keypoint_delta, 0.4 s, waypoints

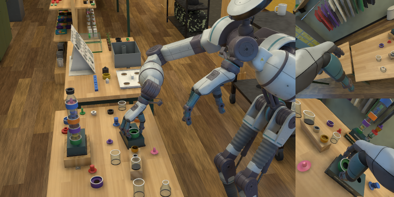R -85 1053 1676, 0 100 1, -88 0 -48, 51, tips 20 20 153, 34 90 154, 8 92 153. L 188 621 1106, -1 100 -1, 90 1 43, 119, tips 22 14 152, 30 -130 154, 6 -130 154. Base. Camera 1123, 0 45 89, 100 1 0

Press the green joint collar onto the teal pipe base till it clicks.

R499499501512500505492502495t500494500i500510500m500508500 L499500500 B500500500
